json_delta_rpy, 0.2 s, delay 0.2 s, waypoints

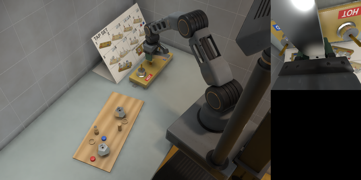R 571 -139 943, 0 0 -100, -19 98 0, 42. Base. Camera -149 724 1938, 46 -47 -76, -71 -70 0

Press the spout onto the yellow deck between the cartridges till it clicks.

{"arm": {"position": {"x": 0.1, "y": 0.0, "z": -6.6}, "rotation": {"roll": -0.3, "pitch": 0.1, "yaw": 0.0}, "grip": 0.34}}
